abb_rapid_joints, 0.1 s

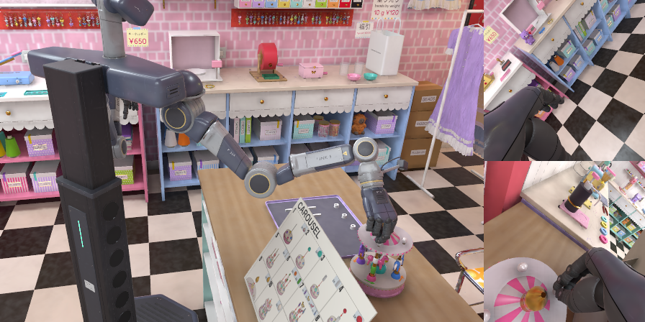R joints 77 59 -12 51 -24 -92 62, 174 -797 181, 0 -2 -100, -71 -70 2, 0, tips 15 43 124, 24 51 126, 6 50 124, -10 42 60, -21 41 54. L joints 21 27 11 122 1 -112 -9, 410 371 217, 0 -1 -100, -92 -39 1, 96, tips 15 12 123, 21 -106 124, 4 -106 125, -13 -107 122, -28 -104 102. Torso joints 617. Base. Camera -817 -964 858, 76 47 -44, 54 -84 3
T_ROB_R: MoveAbsJ [76.8,59.1,-11.8,51.2,-23.8,-92.4,61.8], vmax, fine, tool0;
T_ROB_R: g_MoveTo 0.0;
T_ROB_R: Set_thumb [15.3,43.3,124.0];
T_ROB_R: Set_index [23.7,50.8,125.7];
T_ROB_R: Set_middle [6.2,49.9,124.2];
T_ROB_R: Set_ring [-9.9,41.6,59.7];
T_ROB_R: Set_little [-20.9,40.6,54.2];
T_ROB_L: MoveAbsJ [20.8,26.8,11.1,122.2,0.7,-112.2,-8.7], vmax, fine, tool0;
T_ROB_L: g_MoveTo 96.0;
T_ROB_L: Set_thumb [15.0,12.0,123.1];
T_ROB_L: Set_index [21.1,-105.7,124.2];
T_ROB_L: Set_middle [4.0,-106.2,125.3];
T_ROB_L: Set_ring [-12.6,-106.9,121.5];
T_ROB_L: Set_little [-28.2,-104.4,102.2];
Set_torso [616.6];
Set_base [0.0,0.0,0.0];

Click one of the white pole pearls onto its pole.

T_ROB_R: MoveAbsJ [76.8,59.0,-11.7,50.2,-23.5,-92.3,61.7], vmax, fine, tool0;
T_ROB_R: Set_thumb [16.2,55.9,119.0];
T_ROB_R: Set_index [21.8,44.2,122.7];
T_ROB_R: Set_middle [6.1,45.0,122.3];
T_ROB_R: Set_ring [-9.9,41.7,58.7];
T_ROB_R: Set_little [-20.9,40.6,53.2];
T_ROB_L: MoveAbsJ [20.7,27.1,10.9,122.3,0.5,-112.6,-8.5], vmax, fine, tool0;
Set_base [-0.1,-0.2,0.0];
